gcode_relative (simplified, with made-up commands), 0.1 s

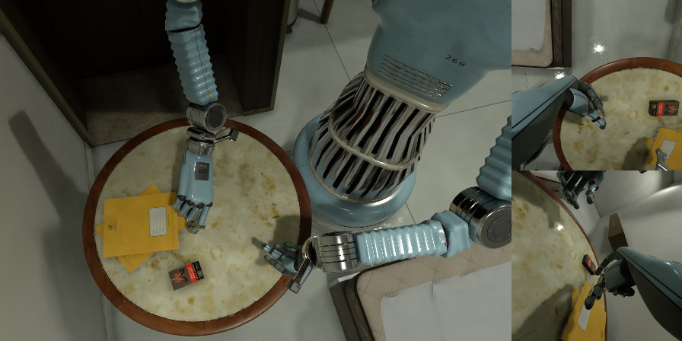R 555 -319 582, 29 -36 -89, 78 62 0, 38, tips 16 46 128, 16 132 128, 7 69 82, -9 63 71, -20 61 62. L 549 -98 592, -3 -93 -36, -1 -36 93, 32, tips 16 -65 127, 25 -113 128, 7 -114 128, -11 -114 122, -27 -117 106. Camera 757 -65 1501, -38 -17 -91, -49 87 4

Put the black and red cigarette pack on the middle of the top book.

T1 G91 G1 X14.0 Y8.5 Z-0.3 A-0.3 B0.0 C1.1 S36.9
T2 G91 G1 X0.0 Y0.1 Z0.0 A0.0 B0.0 C0.0 S32.4
